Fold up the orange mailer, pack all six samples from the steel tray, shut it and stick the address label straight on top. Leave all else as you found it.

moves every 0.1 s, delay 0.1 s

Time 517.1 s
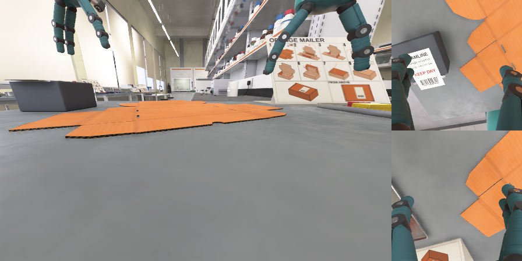C517 R559489317500600499406500533126t500425646i512574647m488574647e604421257 L432472345499600500594501467126t500575645i512426647m488426647e387439289 E519517

hold
R500497500 L500497500
R500491500e503498500 L500491500e500496501
R500484500501500500500e504494500 L499483499501500500500e499490501
R500478500e503488499 L499478499e500484500
R500473499e501486499 L500472499501500500500e502482501
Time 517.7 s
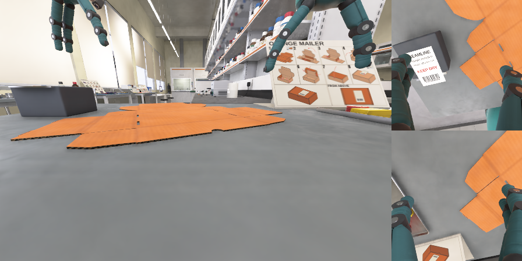C517 R559488316500600500406500533126t500425646i512574647m488574647e605424256 L432471344500600500594500467126t500575645i512426647m488426647e387440289 E519517

R500474499e500485499 L500474500e502482501
R500477500501500499500e499483498 L499477500e501481500
R500478500e498481498 L499477500e501479499
R500478499e497480497 L500478499501500500500e501478498
R500479500e496481497 L500479499e501479498
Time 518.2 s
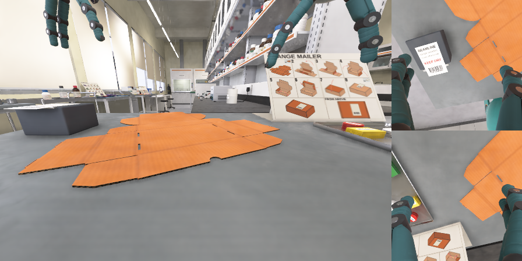C517 R559487314500600501406500533126t500425646i512574647m488574647e603426253 L431470342500600501594500467126t500575645i512426647m488426647e387441287 E519517

R500481500e496483497 L500480499e501481498
R500481500e496483496 L500481500e501482499
R500481500e495482496 L500481500e502480498
R499482500e494482495 L500482500e502480498
R500484499e493484495 L500483500500500501500e503482499
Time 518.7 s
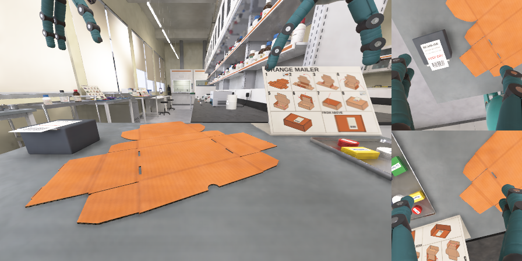C517 R558489313501600501406500533126t500425646i512574647m488574647e600430250 L431472340500600501594500467126t500575645i512426647m488426647e387444285 E519517

R500486500e491485494 L500485501e504482498
R501495501499500501500e490491496 L501492503499500501500e505487499
R501504502498500501500e494501501 L501502504e505498503
R501507502 L501506503
hold
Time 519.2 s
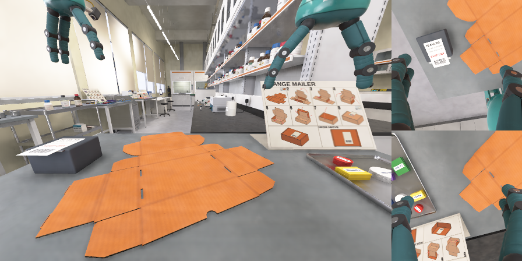C517 R558499312499600498406500533126t500425646i512574647m488574647e596438248 L431482340499600499594501467126t500575645i512426647m488426647e389451285 E519517

L500494499501500500500
L499496498500500500500
hold
B500497506
B501492520
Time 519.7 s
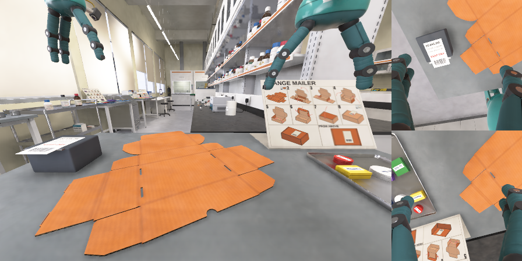C517 R558498312500600499406500533126t500425646i512574647m488574647e596437248 L430481340499600499594500467126t500575645i512426647m488426647e389450284 E519517

B502486536
B503480550
B503476560
B504473566
B504473568
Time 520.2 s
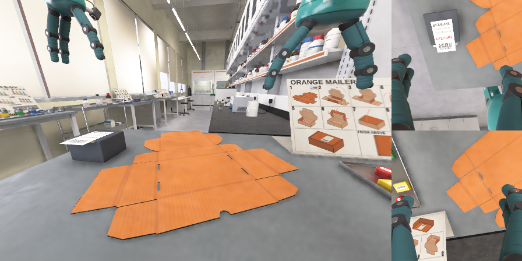C517 R558497312500600499406500533126t500425646i512574647m488574647e596437248 L430480340499600499594500467126t500575645i512426647m488426647e389450284 E519517

B504474566
L500500500 B504476560
B503480550
B502485537
B501492521
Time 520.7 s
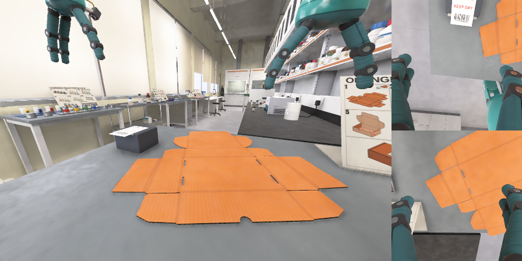C517 R558497312500600499406500533126t500425646i512574647m488574647e596437248 L431480340499600500594501467126t500575645i512426647m488426647e389450284 E519517

hold
hold
hold
hold
hold
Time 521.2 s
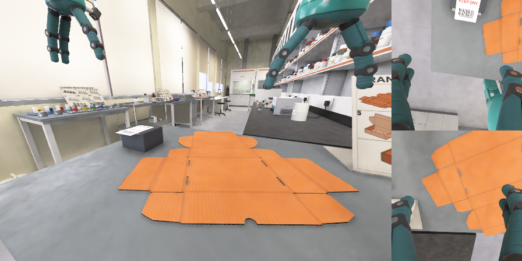C517 R558497312500600499406500533126t500425646i512574647m488574647e596437248 L430481340499600499594500467126t500575645i512426647m488426647e389450284 E519517

R500500500 L500500500 E495505
E475523
E449548
E430564
E433562
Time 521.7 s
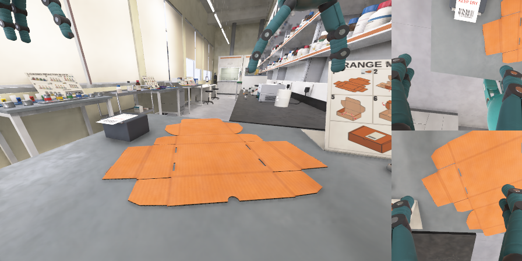C527 R542493321500600499401500516126t500425646i512574647m488574647e591433264 L411476326499600499599501483126t500575645i512426647m488426647e380446264 E509526

E455541
hold
hold
hold
hold
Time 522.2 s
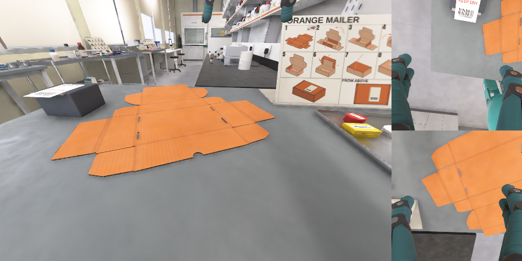C535 R526490327500600499400500501126t500425646i512574647m488574647e583429278 L397473312499600499600501499126t500575645i512426647m488426647e376442246 E500534

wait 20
R503506499501486499500t500505500i500495500m500495500 L509508497500499499500t500495500i500505500m500505500e498498495
R505512498501473499500t500512500i500488500m500488500 L518517494500497498500t500488500i500512500m500512500e497497493
R506514497501468499500t500511500i500489500m500489500 L521520493500497498500t500488500i500512500m500512500
R506514497502468498500t500509499i500490499m500490499 L520519493500497498500t500490500i500511500m500511500
R506515497502468498500t500507500i500489500m500489500 L519520493500497498500t500493500i500511500m500511500
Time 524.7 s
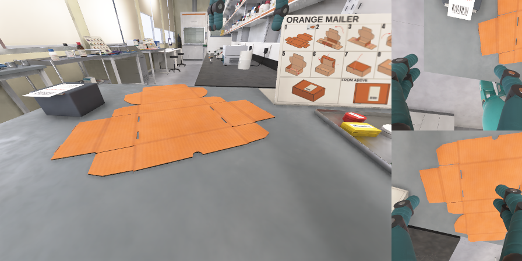C535 R528494326501600501407501462108t500437646i512562647m488562647e587433278 L404479309501600499600499503108t500563646i512438647m488438647e374442243 E500534

R505514497502468498500t500506500i500489500m500489500 L520520494501497498500t500495500i500511500m500511500
R505513498502468499500t500506500i500488500m500488500 L521520494501497498500t500495500i500511500m500511500
R506514497501468499500t500507500i500489497m500489497 L520519493500497498500t500494499i500511497m500511497
R507514497501468498500t500507499i500489492m500489492 L520519493500497497500t500492500i500511493m500511493
R506514497502468498500t500508500i500487486m500487486 L520520493500497497500t500492500i500513487m500513487
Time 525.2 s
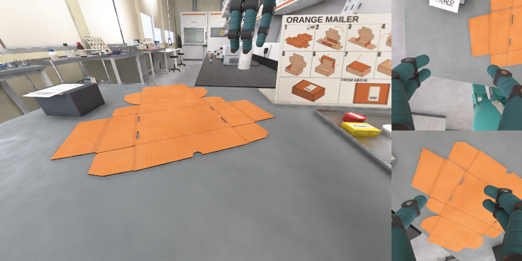C535 R531501324501600505441505419083t500446646i512546646m488546646e592437278 L414489306504600500600496508084t500554646i512454646m488454646e373444242 E500534

R505514497502468498500t500509497i500489487m500489487 L520520493500497498500t500491497i500511487m500511487
R506514497502468498500t500509493i500496493m500496493 L520520494500497498500t500491493i500504493m500504493
R506514498501468499500t500509490i500498497m500498497 L520519494500497498500t500491490i500502496m500502496
R506515497501468499500t500511487e510506497 L520520493500497498500t500489487i500501498m500501498
R506517498502467500500t500512495i500497498m500497498 L520522493501497498500t500491495
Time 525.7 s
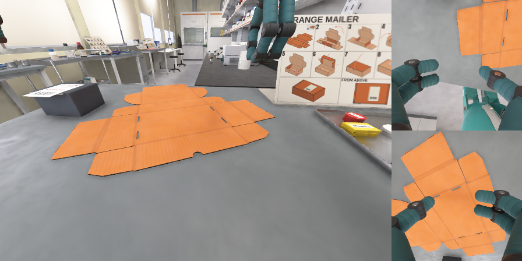C535 R534509323500600509499509400054t500460639i512532631m488532631e597442277 L425500302508600501599492514055t500540639i512468632m488468632e373447243 E500534

R506519497501467500500t500498501i500499500m500499500 L520524493501497498500t500492500i500507497m500507497
R507520497501468501500t500499498 L520526493501497498500t500503501i500501500m500501500
R507521498501468502500t500500496 L520526494501497498500t500501496i500499501m500499501
R506521498501468502500t500506497i500495498m500495498 L520526494500497498500t500498497i500501500m500501500
R506521498501468501500t500500499i500501500m500500499 L520526494500497498500t500500498i500498500m500498500
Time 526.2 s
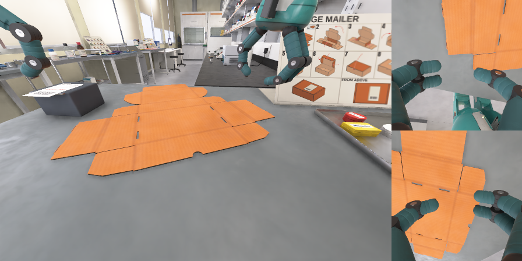C535 R538521321491599508562512422045t500468630i512530631m488530631e605450274 L438515298512599503597488520045t500532631i512471630m488471630e374453247 E500534

R506521498501468501500t500500499i500501500m500501500 L520526493501497498500t500500498
R506520498501468501500 L520525493501497498500t500501499
R507520497501467501500 L520525493501497498500
R507521497501467502500 L519526493501497498500
R506521498501468502500e502511499 L519526494501498498500
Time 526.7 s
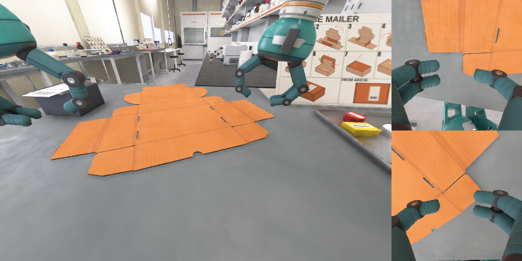C535 R541532319484599503595516473044t500469629i512530630m488530630e609458273 L449529294515599504595484526045t500532630i512470630m488470630e376461253 E500534

R506520498501468501500 L520526494500498498500
R506520498501467501500 L520526494500497498500
R505520498500470501500 L518525493501497498500
R503512499500481501500 L512514496501498499500
hold
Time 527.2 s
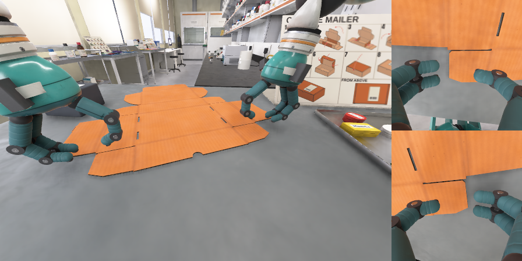C535 R544543318482598494594519528044t500469629i512530630m488530630e608464273 L459543290518598506593481531045t500532630i512470630m488470630e380471258 E500534

L500500500
hold
hold
hold
R498504499 L501504501
R494511498 L504511502
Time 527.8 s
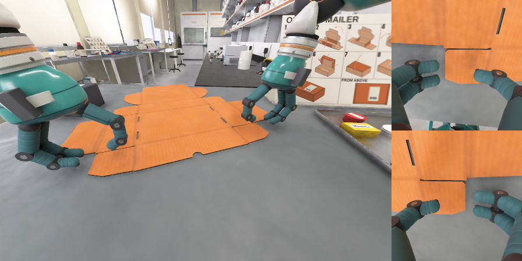C535 R544544318482598494593519531044t500469629i512530630m488530630e608465274 L460544290518598506593481531045t500532630i512470630m488470630e381472258 E500534

R493514497 L504514502
R496511499 L502511502
R500506500 L501506501
R501504499 Li500500501
Ri500501501m500501501 L500502500m500499502
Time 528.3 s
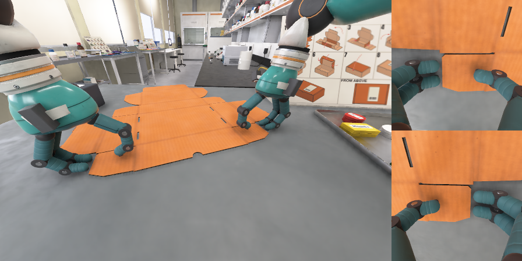C535 R542548317482598494593519531044t500469629i512529630m488529630e607467275 L461548291517598506593482531045t500532630i512470629m488470629e382474260 E500534

R500502499m500502501 L500501500i500499502
Ri500502502m500502502 Lm500499503
Lm500498503
Rm500502502
R501503500i500502501m500502502 Li500498502
hold
Rm500503502
R499503499501500498500 L502502501499500502500m500497502
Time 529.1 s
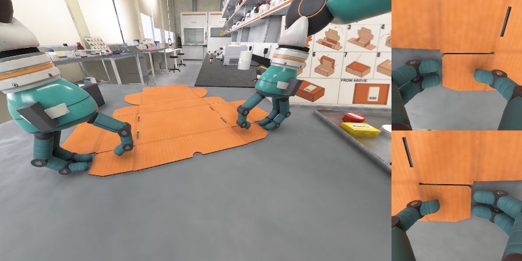C535 R542548317482598494593519531044t500469629i512530630m488530630e607467275 L461547291517598506593482531045t500532630i512470631m488470631e382474260 E500534

R496503498502500494500 L505502502498500506500
R494503497502500493500i500502501 L507502503498500507500
R492502497502500495500 L508501504498500505500i500499500
R495501492501502497500i500501501 L506501502499502503500
R499501483500505498500 L503500499500505502500m500501500
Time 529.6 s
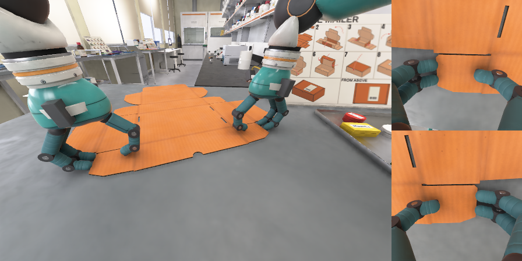C535 R540548316492600498595508531048t500469629i512533631m488533631e603465277 L463548291508600502595492531049t500532630i512467632m488466632e388475266 E500534

R501501476500507499500i500498500m500498500 L501500497500507501500i500503499
R502501475500507500500i500496499m500497500 L501501496500507500500m500504500
R502502475500507501500m500496499 L501501496500507499500i500504499m500505499
R502502475500507501500i500495499m500495499 L502500496500507499500
R502502475499507501500i500494499m500494499 L502501497500508499500i500505499m500506499
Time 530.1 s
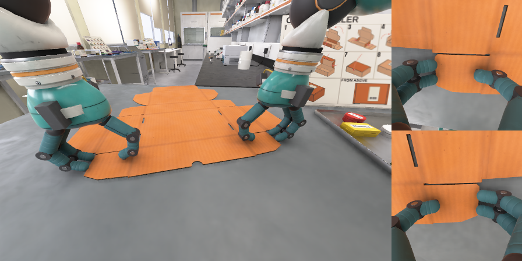C535 R542548303494600500598506518048t500469629i512534632m488534631e609463273 L463548289506600501598494518049t500532630i512467631m488466632e388475266 E500534

R501502475499508501500 L502501497500508499500m500506498
R500502475500508501500i500493498m500494499 L502501497500508500500i500506498m500506498
R500502476500507501500m500493499e507497495 L503501497500508500500i500506498m500507498
R500502476499507501500i500493498 L504500497500507499500i500506498
R499501476499507501500m500493499 L505500498500507499500i500507498
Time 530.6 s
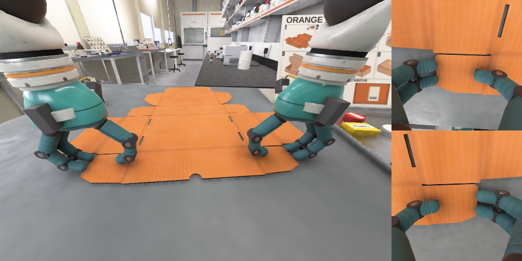C535 R543548292494600500600506505047t500468629i512532631m488532631e613462270 L463548288506600500600494505048t500532630i512467631m488467631e388474266 E500534

R498501481500506501500i500493498 L505500499500506499500m500507498
R497501491m500493499 Li500507498m500508498
Ri500493498 Li500508498
Ri500493498m500493499 L504500499500501499500
Rm500492499 Li500508498m500509498
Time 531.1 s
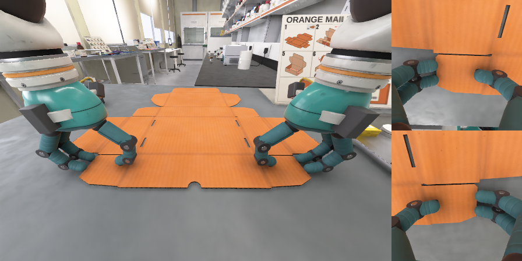C535 R544548286494600501600506498046t500468629i512532631m488532631e616462268 L463548288506600500600494499047t500532630i512468631m488468631e388474266 E500534

R496500499500500500500i500492498 L504499500500501501500
R496499499500500497500 L505497500500500503500i500509498
R495496500500500494500m500492499 L506495500500500505500m500509498
R493493500500500493500 L506492500500500507500
R491489500500500493500i500492497 L508489500501500508500
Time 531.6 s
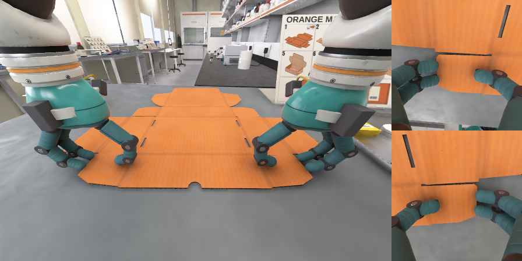C535 R544546285503600500600497498046t500468629i512532631m488532631e612461271 L463546288497600500600503499047t500532630i512469631m488469631e392474270 E500534

R490485500500500493500i500491497m500491498 L510485500501500507500m500509497
R487483500500499495500m500490497 L513483500500501505500i500509497
R483481500500500497500i500490496 L517481499500501503500
R478481500500500500500 L522481500500500500500m500510497
R474483500500499504500m500489497 L525483500500500496500m500510497e515492510
